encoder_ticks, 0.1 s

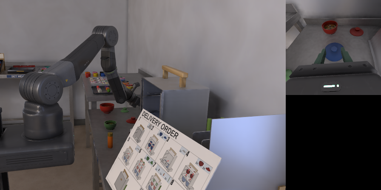R joints -44 70 80 -128 34 -28, 628 460 849, 82 17 -54, 20 -98 0, 50. Torso joints 508. Base. Camera 167 -1004 1306, 27 93 -24, 96 -28 3
1552,2844,2959,586,2440,1735,50,508,0,0,2048

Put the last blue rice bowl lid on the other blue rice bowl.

1555,2854,2946,586,2437,1732,50,508,0,0,2048
